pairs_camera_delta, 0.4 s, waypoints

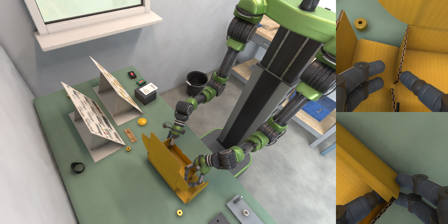R 11 181 1138, -33 70 63, 7 -65 75, 1, tips 0 -9 141, 12 13 144, -12 6 143. L 106 350 973, -55 79 28, -65 -61 45, 18, tips 0 19 145, 12 -17 147, -12 -17 146. Base. Camera 1829, 8 -64 -76

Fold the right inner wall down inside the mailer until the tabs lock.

R: position x=-1 y=+2 z=+4 rotation rx=+0.1 ry=+0.3 rz=+0.3 grip=-1 thumb thumb_x=+0 thumb_y=+19 thumb_z=-11 index index_x=+0 index_y=-13 index_z=-5 middle middle_x=+0 middle_y=-12 middle_z=-5 | L: position x=-44 y=-70 z=+0 rotation rx=-2.5 ry=+6.8 rz=+15.2 grip=-5 thumb thumb_x=+0 thumb_y=+3 thumb_z=+0 index index_x=+0 index_y=+10 index_z=+0 middle middle_x=+0 middle_y=+8 middle_z=+0 | base forward=+0 left=+0 turn_left=+0.0
